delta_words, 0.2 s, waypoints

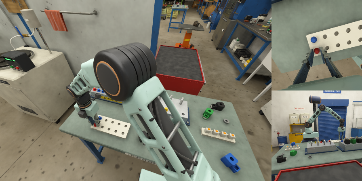R -248 601 344, 1 100 -1, 96 -1 -29, 28. Base. Head 17 44. Camera 640, 0 69 72, 100 0 0

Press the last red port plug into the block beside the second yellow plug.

R right 0 tipaway 0 B500500500
